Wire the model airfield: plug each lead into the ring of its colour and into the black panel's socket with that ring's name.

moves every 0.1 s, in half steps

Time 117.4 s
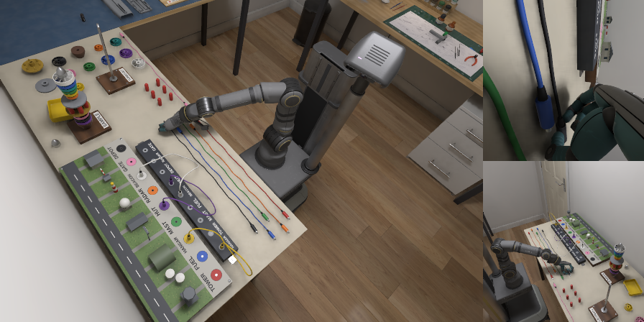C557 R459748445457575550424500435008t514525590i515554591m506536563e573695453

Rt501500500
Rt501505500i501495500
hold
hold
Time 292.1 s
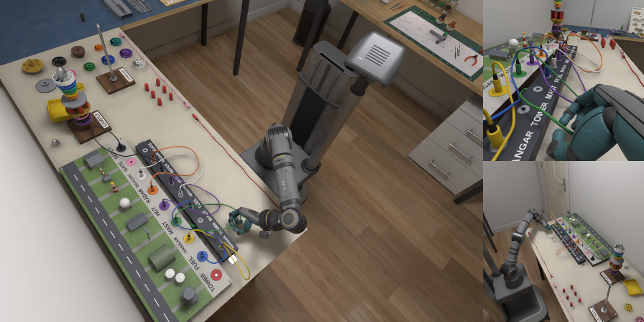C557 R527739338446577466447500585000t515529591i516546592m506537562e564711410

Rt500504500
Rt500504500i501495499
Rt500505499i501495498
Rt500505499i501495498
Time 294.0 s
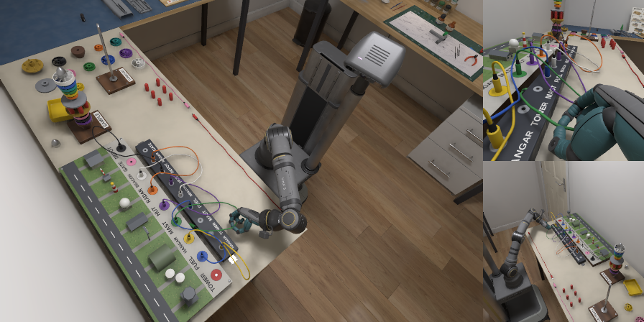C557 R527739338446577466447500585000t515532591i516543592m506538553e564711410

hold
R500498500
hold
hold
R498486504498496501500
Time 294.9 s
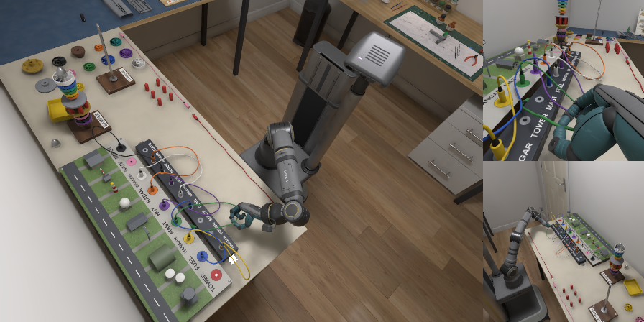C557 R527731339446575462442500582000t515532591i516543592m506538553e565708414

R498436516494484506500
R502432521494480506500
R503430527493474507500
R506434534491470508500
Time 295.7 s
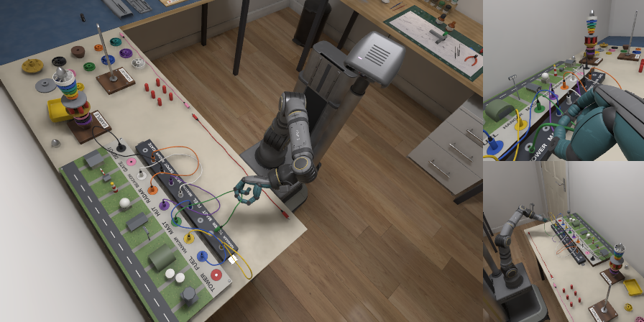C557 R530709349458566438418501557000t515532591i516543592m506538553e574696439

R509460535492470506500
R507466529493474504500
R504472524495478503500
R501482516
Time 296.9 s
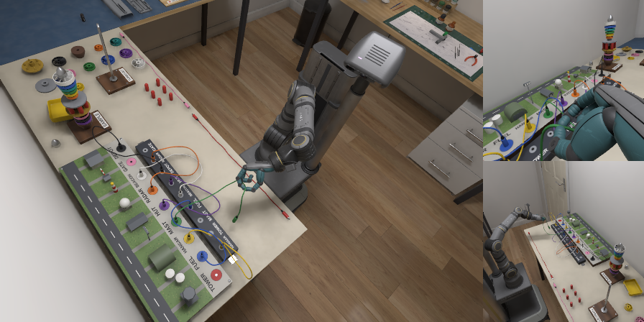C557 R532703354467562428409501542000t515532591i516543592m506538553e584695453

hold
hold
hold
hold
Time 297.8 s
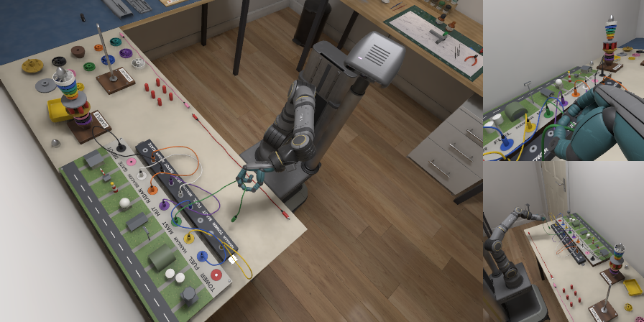C557 R532703354468562428409500541000t515532591i516543592m506538553e584695454

R508504497502476499500
R509504496503470501500
R513506494503464501500
R514508493503460501500
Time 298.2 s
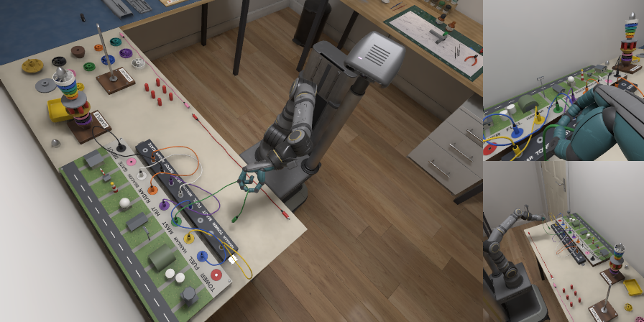C557 R534704353480563425403500525000t515532591i516543592m506538553e586696458

R517508493503458501500
R516508492504456499500
R516508492503456501500
R516508492502456499500
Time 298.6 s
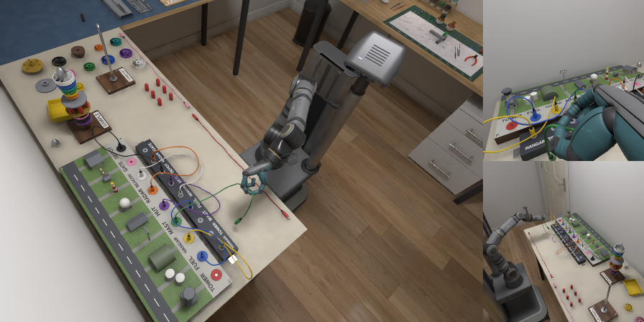C557 R538706351500564424400499499000t515532591i516543592m506538553e586696462

R514508493502456499500
R514510493503456501500
R511514495504456502500
R509518496506456501500
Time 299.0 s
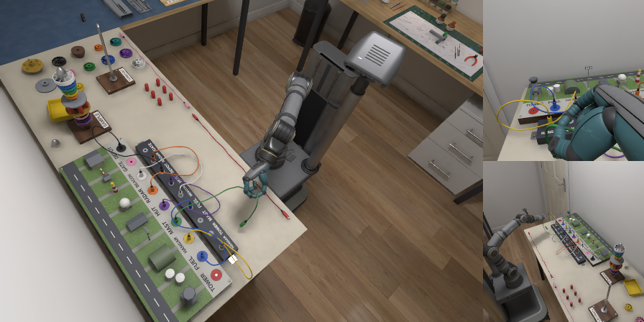C557 R542708350520566427404499473000t515532591i516543592m506538553e583696465

R504522502506454501500
R499530506506456501500
R488540518507460503500
R477548527508464504500
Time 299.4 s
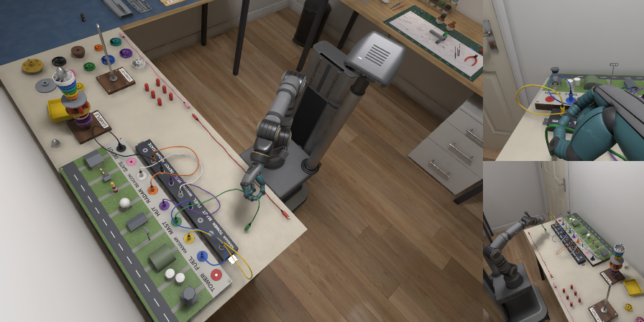C557 R543713351538568437414500448000t515532591i516543592m506538553e577697467

R469552533509470506500e466506518
R467554537509478506500
R467554537510484508500
R465554538510490508500
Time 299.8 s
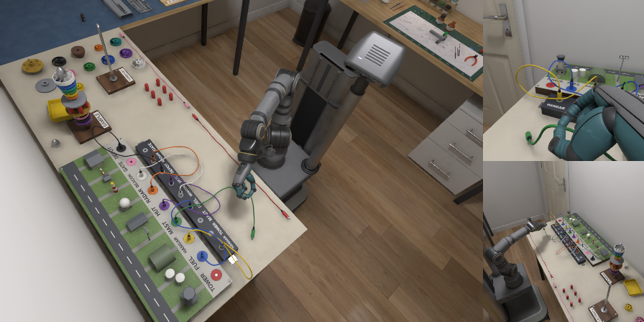C557 R538722358544573447423500436000t515532591i516543592m506538553e572698470

R465552538511494509500
R467554537511496509500
R470554535511496509500
R472554531511498509500
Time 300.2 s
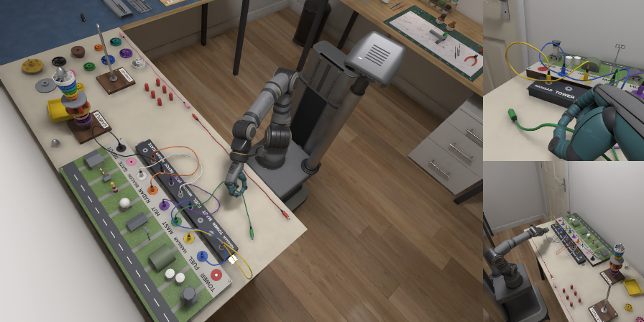C557 R532732365542578454425500433000t515532591i516543592m506538553e571699473

R475552527511498509500
R480548523511500509500
R482542519508500509500
R486536514507500507500
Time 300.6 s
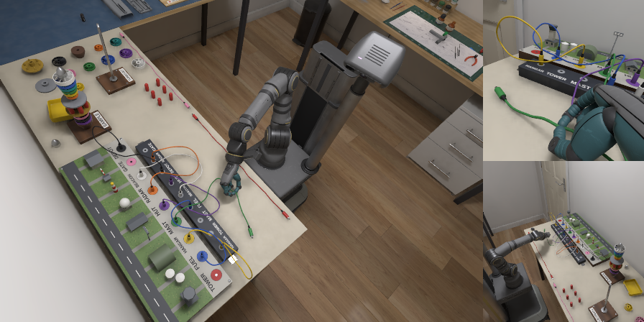C557 R528741369538583459426500433000t515532591i516543592m506538553e571699473

R490522509t500504497i501497497m500500502
Rt499496499i499506499m500499505
Rt499491500i498513500m500498507
Rt499490501i498514500m499500505
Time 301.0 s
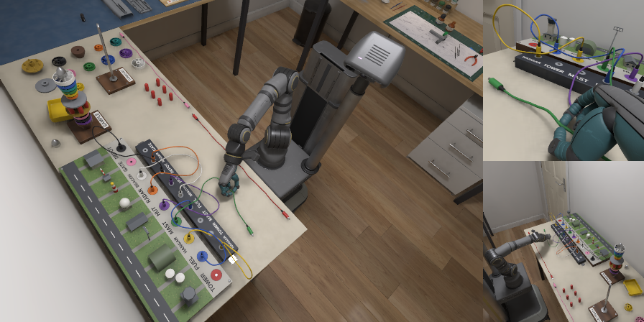C557 R527744371536584460426500433001t514529590i515548591m506537557e571699473

Ri499509501m500500502
Rt500497500m500500504
hold
hold
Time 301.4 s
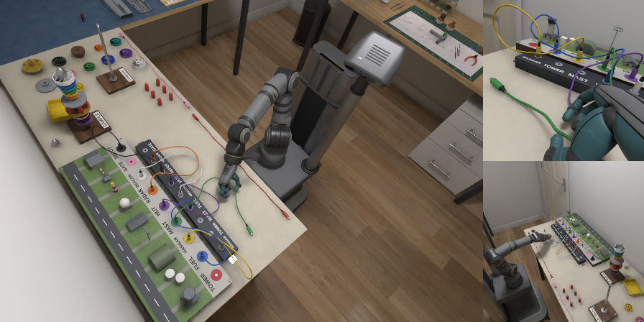C557 R527744371536584460426500433012t514522590i514557592m506536561e571699473

Ri500499500
R498496501
R497476502
R495454503
R493438504
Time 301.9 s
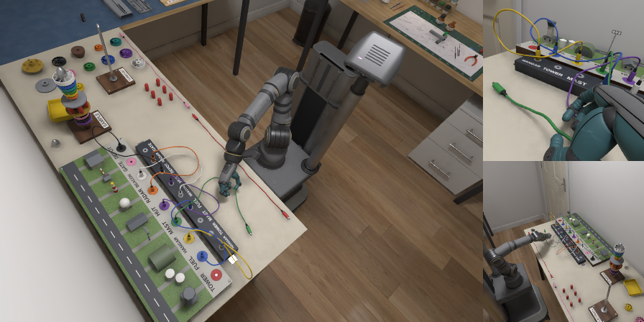C557 R527740371536584460426500433012t514522590i514556592m506536563e572699474

R493436504
R495454503
hold
hold
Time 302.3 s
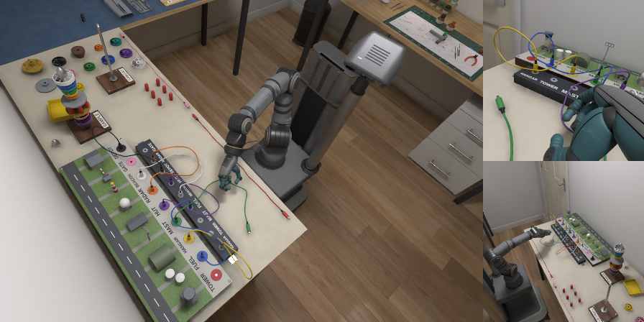C557 R526732372536584460426500433012t514522590i514556592m506536563e573699473

hold
hold
hold
hold
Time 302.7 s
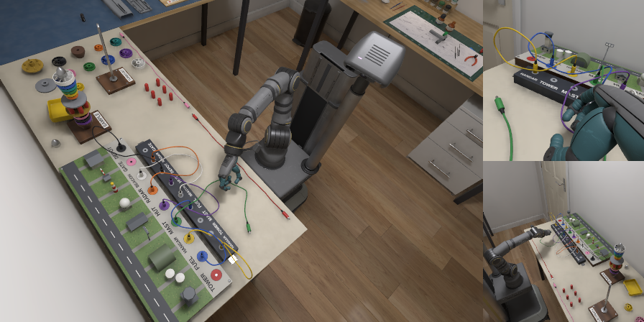C557 R526732372536584460426500433012t514522590i514556592m506536563e572699473

R499500498
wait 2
R508496487499510498500t500501500
R519490475496520498500
R531486460493530497500t500502500i500497499m500500499
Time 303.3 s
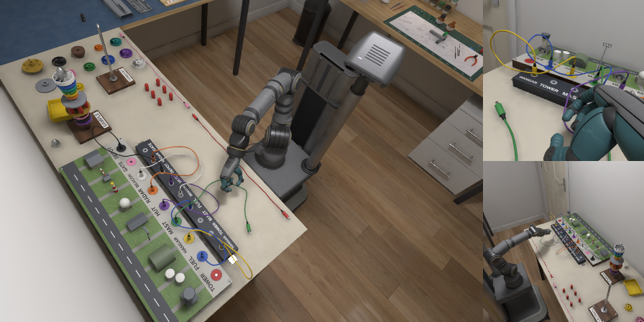C557 R527731370535584458423500436011t514523590i514556592m506536563e574698472

R537486451492536496500i500498500
R541494446489540495500i500498499
R542504440489542495500i500499500
R541520439489540495500i500498500
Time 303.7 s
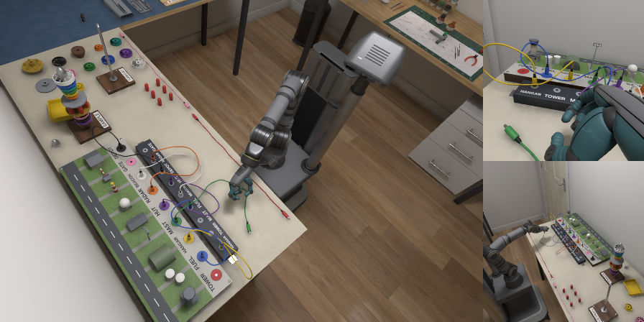C557 R535730359524580445409499459008t514524590i515554591m506536562e580697469

R540534437491538494500t501503499i501496499m500500499
R532548444492530496500t500501500i500499500m500500501
R525550454492522496500i500501500
R514538474496512498500
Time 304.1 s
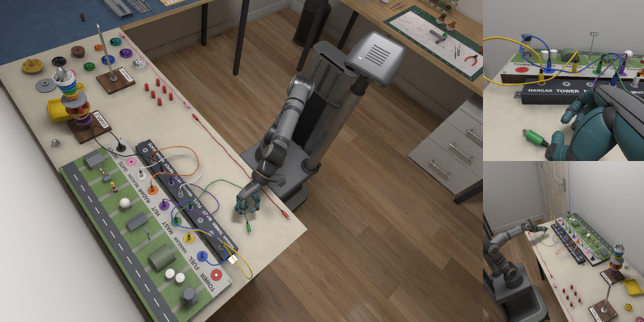C557 R540738349516577438403500475007t514525590i515553591m506536562e584696461

hold
R501504497499502498500
hold
hold
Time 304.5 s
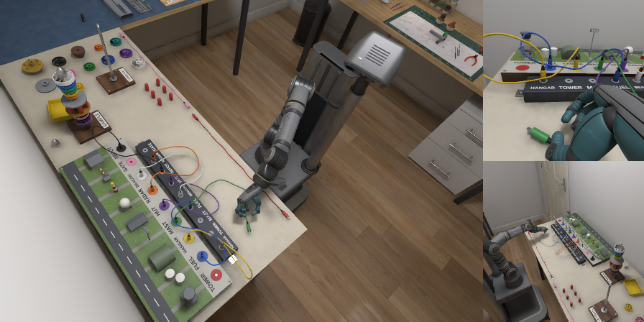C557 R541739348515577438403500477007t514525590i515554591m506536563e584696459

R499514484500506500500
R500530471500510500500
R502544463500514500500
R502546467498512501500
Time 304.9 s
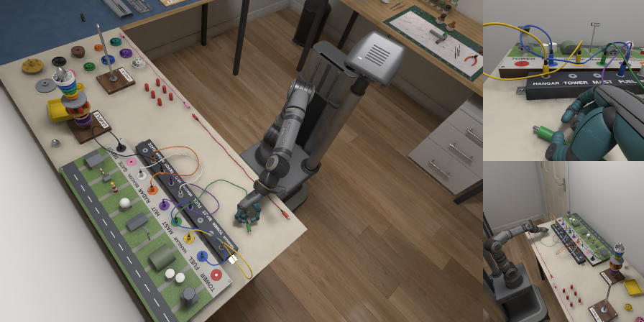C557 R541744344511577437402500483007t514525590i515554591m506536563e583695455

R502540477498508501500
R499534488
R499520496
R500510500
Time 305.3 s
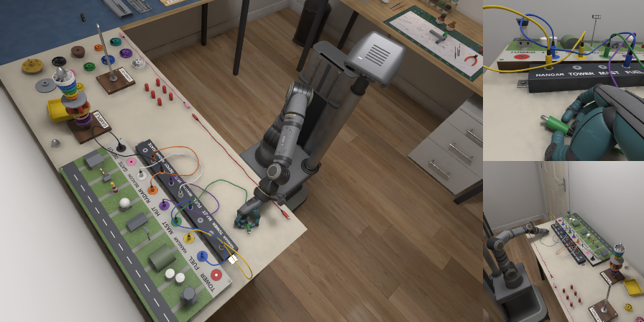C557 R541749341509576436401499485007t515525590i515554591m506536563e582695450

R498506501502500499500
Rt500499501
Rt500502501i500498501
Rt500504501i500496501
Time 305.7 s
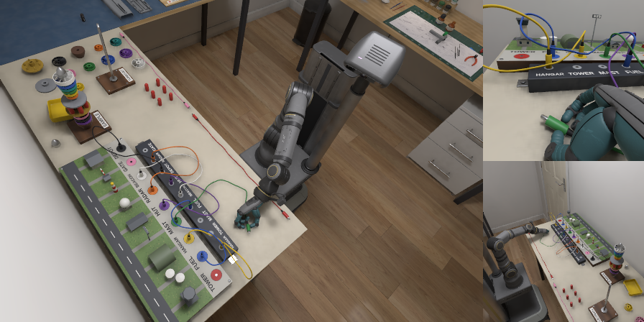C557 R541749341509577436401500485007t515526590i515553591m506536563e582695450

hold
Rt499498500i500495500
Ri500495500
Rt499500499i500499499
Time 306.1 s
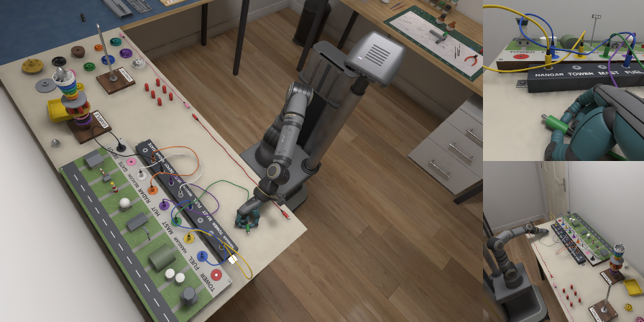C557 R541749341509577436401500485004t515526590i515549592m506536563e582695450

Rt500504498i501498499m500500498
Rt500506498i500498499m500500497
Ri500497499
Rm500500497
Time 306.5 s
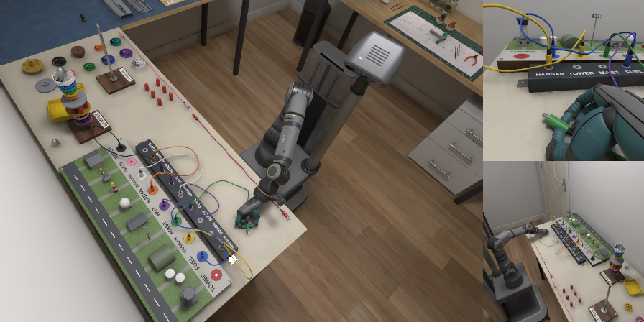C557 R541749341509577436401500485002t515528590i515549591m506537560e582695450

Rm500500497
hold
Rm500500497
hold
hold
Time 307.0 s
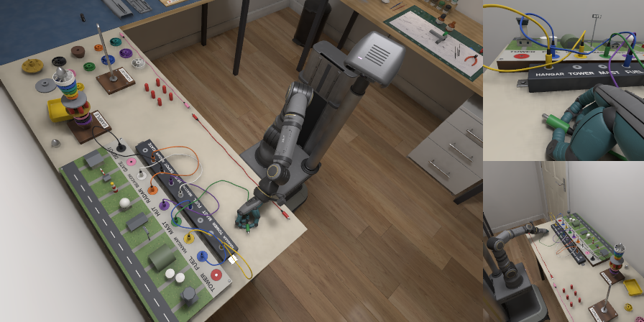C557 R541749341509577436401500485002t515528590i515549591m506537556e581695450

R498486501503500501500t500506498i501494498m500500498
R497466499505498504500t500508497i501493497
R493450500511494509500m500501498
R490448499519490514500t501505498i501495498
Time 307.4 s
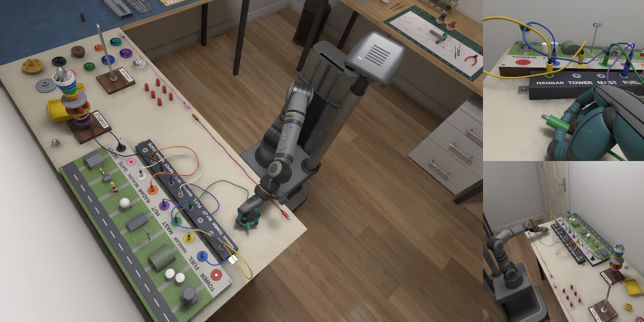C557 R540744341508580440401497483001t515529590i515549591m506537554e582695451

R486450500527488518500t501503499i501497499
R484452498532486522500
R480454499534484525500
R480456499535484527500i500496498m500500501
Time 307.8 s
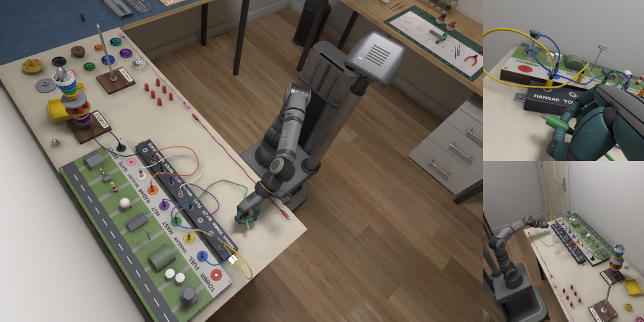C557 R537736342501590457404488473002t515529590i516549592m506538553e579695448

R476460500535484527500
R474462501534484525500
R469464501534484525500
R467466501534484525500
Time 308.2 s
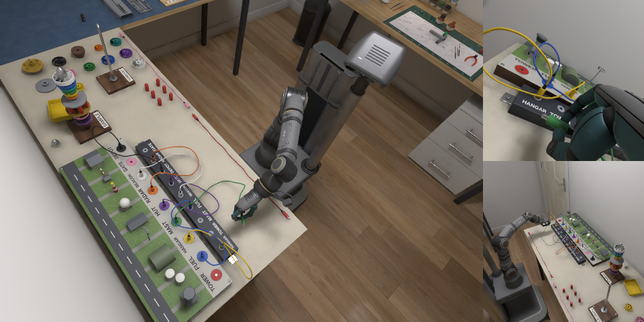C557 R533729343489597476410480461002t515529590i515549592m506538554e576695444

R465468502535484527500
R462468501535484527500
R462470501535484527500
R462472501535484527500
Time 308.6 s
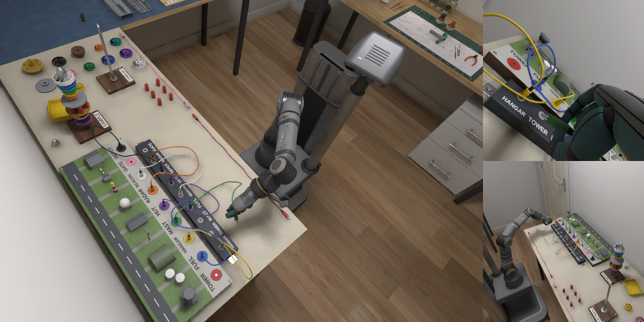C557 R526724343475597496418477447002t515529590i515549592m506538554e572696439

R462472504535484527500i501495498
R462472504534484525500i501496498
R462472504534484525500
R461474502534484525500
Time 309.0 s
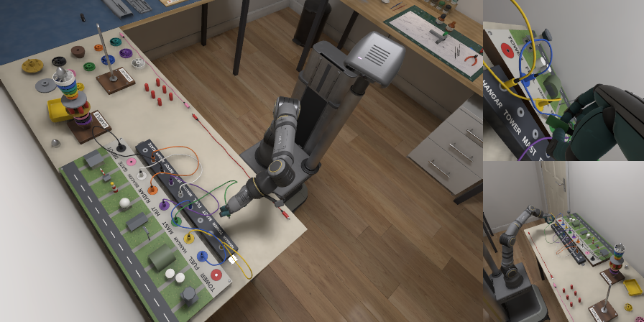C557 R520719344462592511427477436002t515529590i515549592m506538554e569698434

R461476502535484527500
R461480502535484527500
R461486502535484527500t501504498i501495497m500500499
R459492504535484527500t501503499i501496498
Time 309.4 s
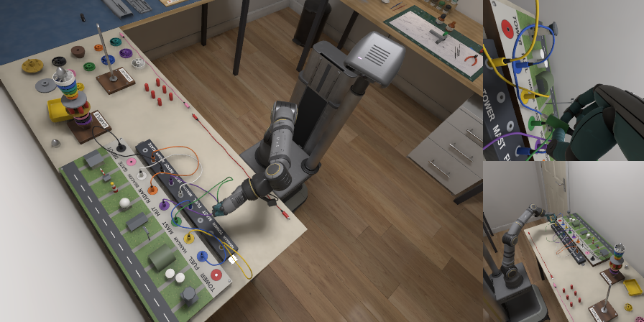C557 R512715345446580525437481425002t515529590i516549592m506538554e567699430

R458502502535484527500i500496498
R458514502535484527500
R458536499534486525500m500500501
R460556498531486525500
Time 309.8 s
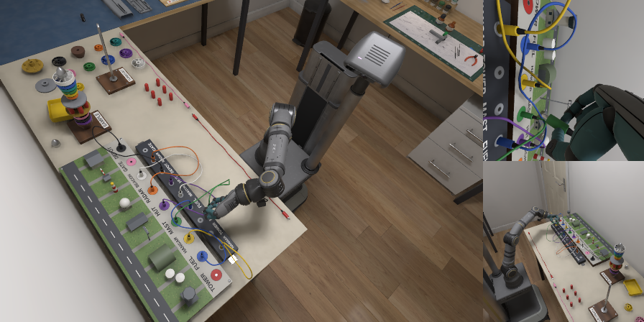C557 R504718346430562536448490415002t516528590i515549591m506538554e566700428

R463568496526488521500
R469568497523488516500
R479560497515492512500
R487550499509496506500
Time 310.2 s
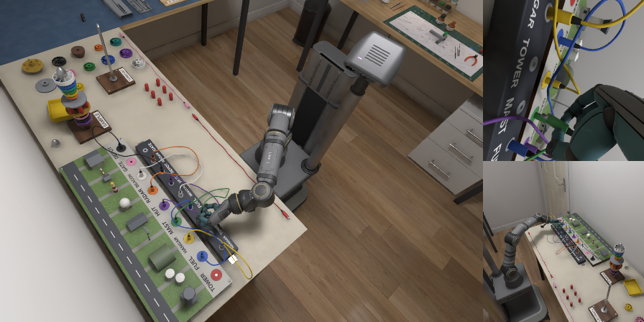C557 R499729345422550538454497411002t516528590i515549591m506538554e565701427

R496532501
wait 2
R498500501
hold
R498500501502500499500
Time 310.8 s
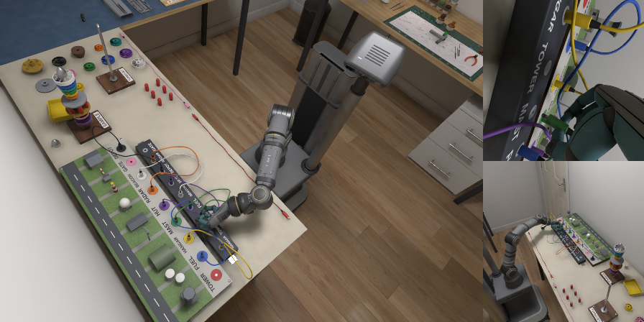C557 R499732345422549539454497411002t516528590i515549591m506538554e564701427

R497504499509500496500
R499508498517500493500
R498510497519500492500
R499512498516500494500
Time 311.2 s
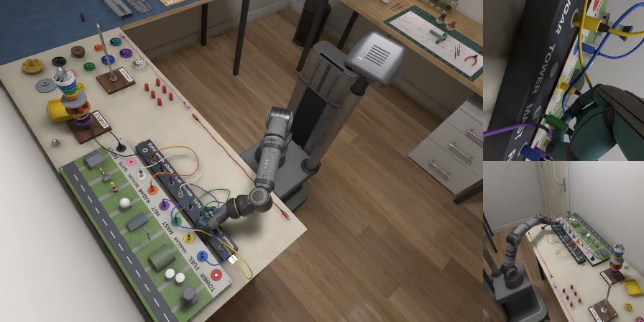C557 R498734345424548543454507411002t516528590i515549591m506538554e563702425

R497512499
R498512501
R496508501
R496506501t499504498
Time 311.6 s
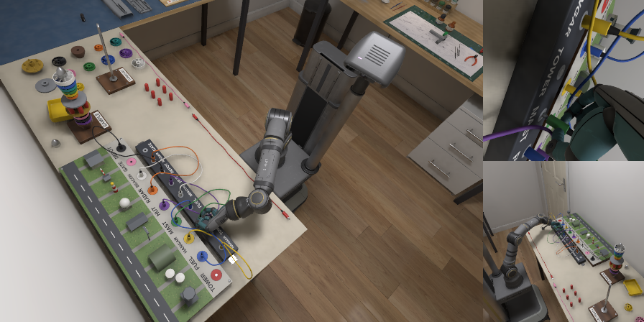C557 R498735345424547544454509412002t516528590i515549591m506538554e562703424

R497504499
R500504500t500505498i501495498
R503504501m500500499
R503506501t501506498i501494497
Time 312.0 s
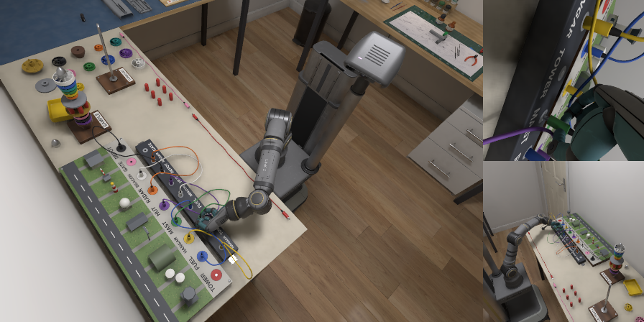C557 R498736345424547544454509412002t515529590i515549591m506538554e562703424

R502506503t501507497i501493496
R499506506t501508497i502492496
R493506504
R489506502
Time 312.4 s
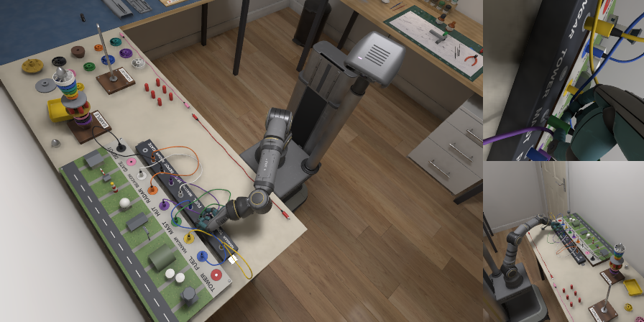C557 R498736345424547544454509411001t514529590i516549591m506538553e563702424

R492506498
R496506498
R502506499
R506506501
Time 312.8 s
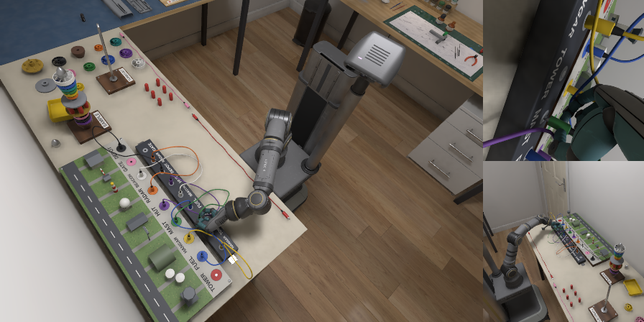C557 R498736345424548544454509412001t514530590i517549591m506538553e562703424

R502506503
hold
R495506503
R497506502
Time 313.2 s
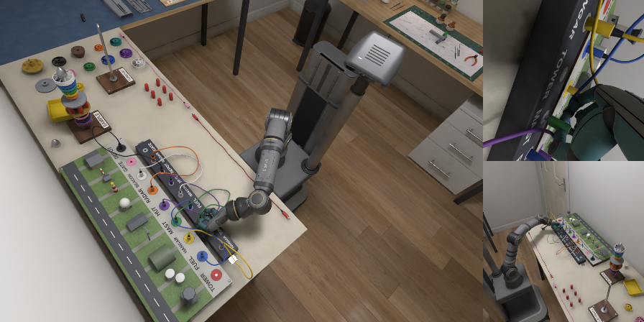C557 R498736345424547544454509412001t514530590i517549591m506538553e562703424

hold
hold
R499508506t503514493i502486492
R500510507t504521486i503480485
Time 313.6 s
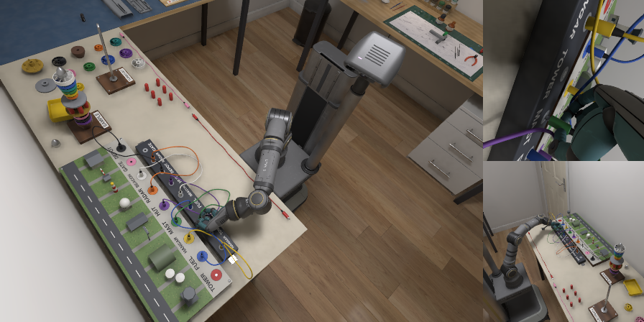C557 R498737345424547544454509411000t514530589i515549591m506538553e562703424

R502512506t505523484i505478483
R500514500
R498514497t504521486
R495516496
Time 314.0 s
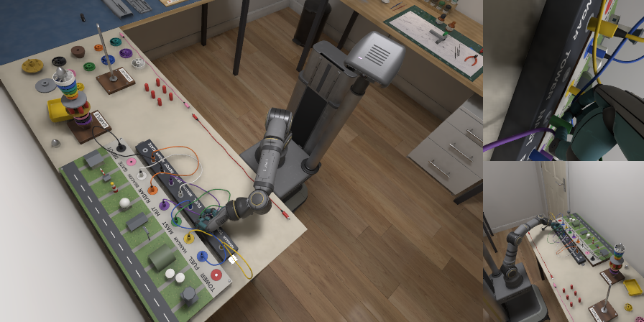C557 R498737345424548544454509412000t514532589i515549591m506538553e563702424

R496516501
R496516505
R498516508
R501516509
